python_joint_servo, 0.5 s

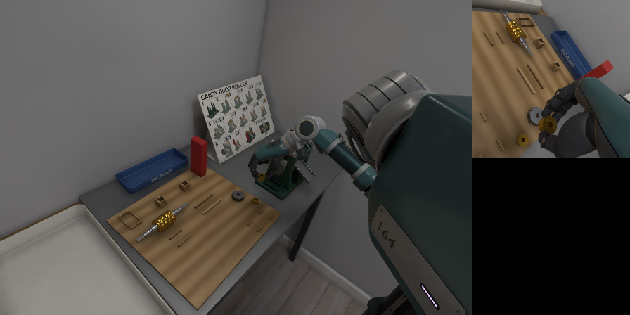R joints -41 -1 72 125 61 -75 -36, 118 -463 157, 0 1 -100, 95 -32 0, 17, tips 15 31 124, 24 63 125, 6 64 125, -10 43 56, -22 42 51. Torso joints 845. Base. Camera 351 146 703, -18 -78 -60, -98 14 11
arm.servo_j([-0.710, -0.012, 1.255, 2.184, 1.069, -1.309, -0.622])
arm.gripper.move(0.017)
arm.move_thumb(0.015, 0.031, 0.124)
arm.move_index(0.024, 0.063, 0.125)
arm.move_middle(0.006, 0.064, 0.125)
arm.move_ring(-0.010, 0.043, 0.056)
arm.move_little(-0.022, 0.042, 0.051)
torso.move(0.845)
base.move(0.000, 0.000, 0.000)

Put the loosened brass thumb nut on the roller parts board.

arm.servo_j([-0.765, 0.004, 0.797, 2.043, 0.753, -0.856, -0.386])
arm.gripper.move(0.002)
arm.move_thumb(0.016, 0.044, 0.120)
arm.move_index(0.023, 0.057, 0.123)
arm.move_middle(0.006, 0.056, 0.122)
arm.move_ring(-0.011, 0.042, 0.056)
arm.move_little(-0.021, 0.041, 0.051)
